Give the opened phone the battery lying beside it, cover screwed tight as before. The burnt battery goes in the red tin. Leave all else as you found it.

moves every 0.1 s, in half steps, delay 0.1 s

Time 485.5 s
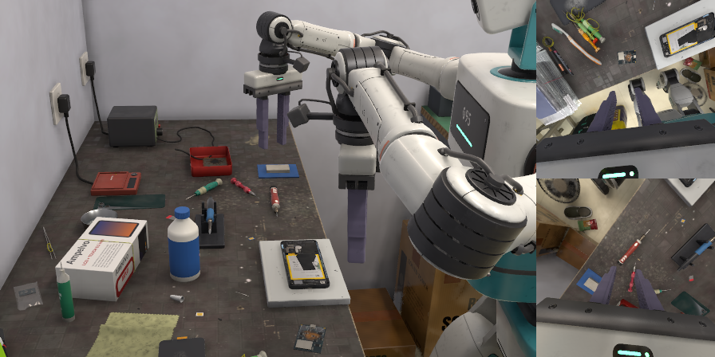C524 R508627585500600501418500442040e574580614 L538615446505600499517500599040e550565376

hold
hold
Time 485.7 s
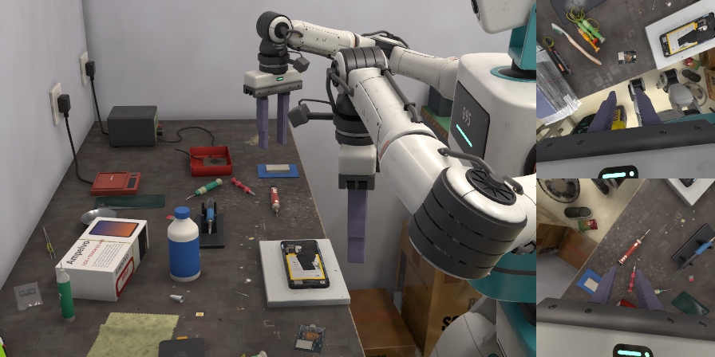C524 R508627585500600501418500442040e574580614 L538615446505600499517500599040e550565376

hold
hold
hold
hold
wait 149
done
